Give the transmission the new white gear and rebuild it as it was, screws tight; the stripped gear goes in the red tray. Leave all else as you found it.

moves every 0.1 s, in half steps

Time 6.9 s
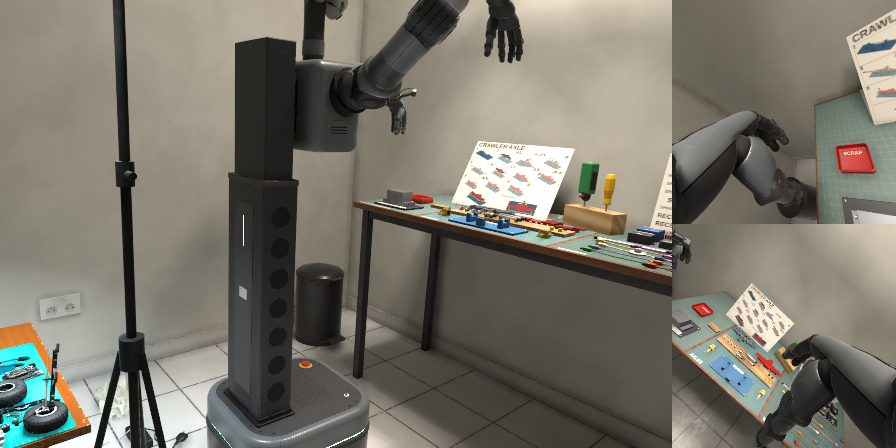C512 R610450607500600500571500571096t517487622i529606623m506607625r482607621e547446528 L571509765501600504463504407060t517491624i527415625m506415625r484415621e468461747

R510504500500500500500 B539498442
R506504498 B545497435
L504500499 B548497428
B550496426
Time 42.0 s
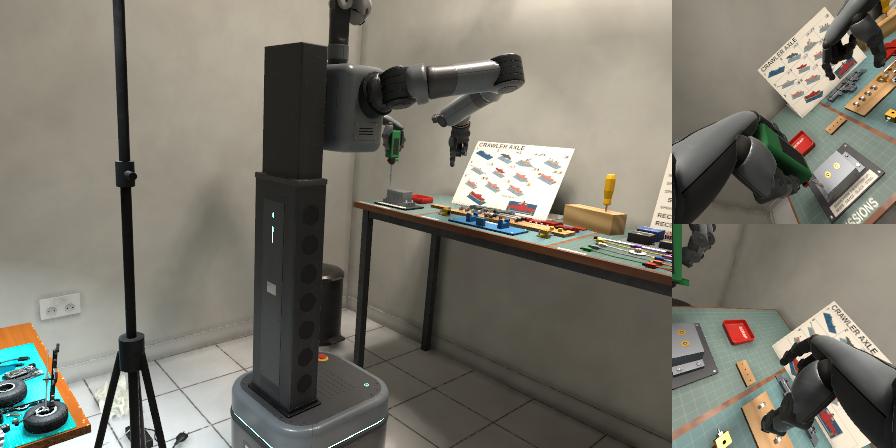C512 R614533713500600501535499594051t517501624i528592625m506544575r487541566e613464601 L558526746505600502414505450036t516482623i526430624m506430625r484413621e450463758

L492548512
L500540500
R500500497 L502528499
L500514497
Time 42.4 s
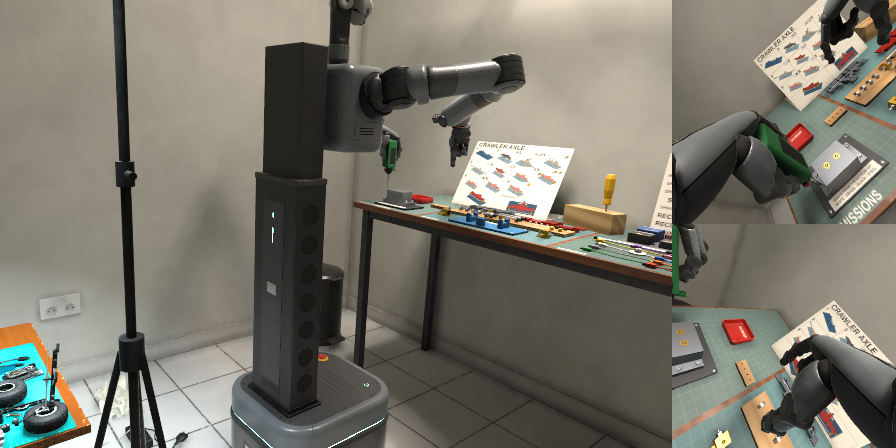C512 R614533713500600501536499593051t517501624i528592625m506544575r487541566e613464601 L557535748505600502414505450036t516482623i526430624m506430625r484413621e450466758

hold
L499498498
R500500500
R498500501
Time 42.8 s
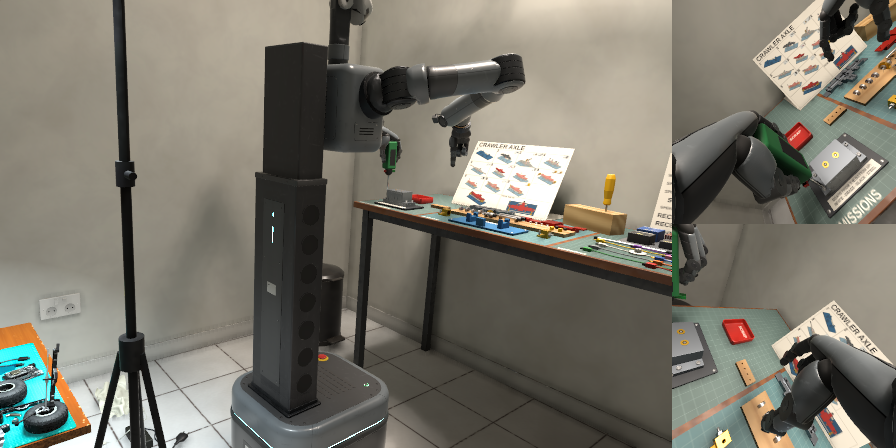C512 R614533713500600501536499593051t517501624i528592625m506544575r487541566e613464601 L557536748505600502414505450036t516482623i526430624m506430625r484413621e450466758

R498500501 L498500501
L498502501501500502500
L497508500
L499514498
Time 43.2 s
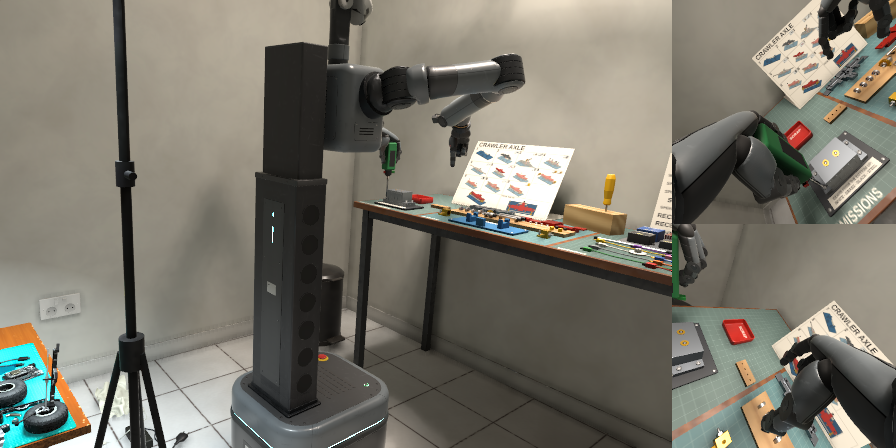C512 R614533713500600501536499593051t517501624i528592625m506544575r487541566e613464601 L557538748505600502414505450036t516482623i526430624m506430625r484413621e451466758

L500518497
L499520498
L500522500
hold
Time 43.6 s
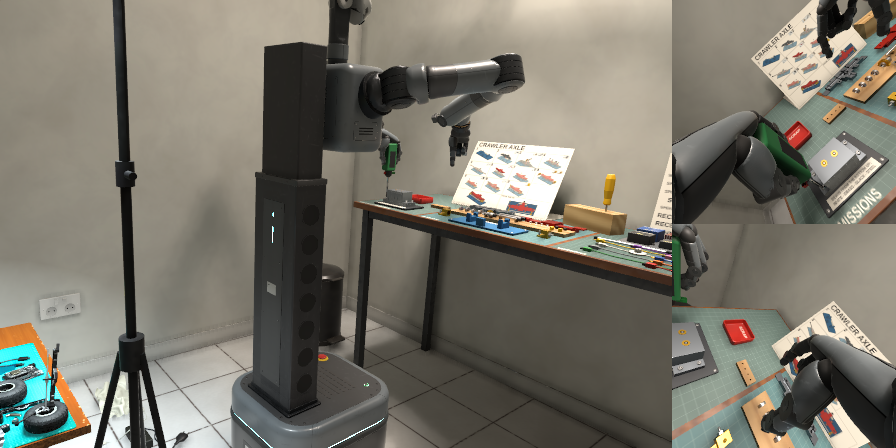C512 R614533713500600501535499593051t517501624i528592625m506544575r487541566e613464601 L557538748505600503414506450036t516482623i526430624m506430625r484413621e451467759

hold
R502502503
hold
hold
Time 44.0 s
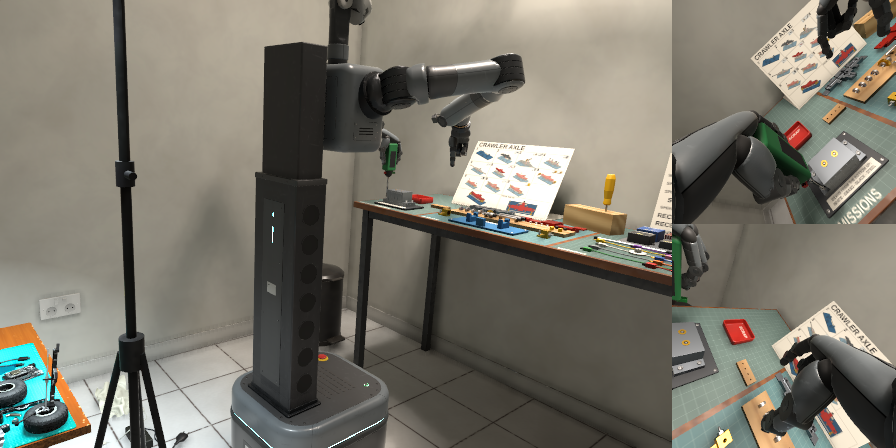C512 R614533713500600501535499593051t517501624i528592625m506544575r487541566e613464601 L557538748505600503414506450036t516482623i526430624m506430625r484413621e452467759

L497520502
hold
hold
L497520502
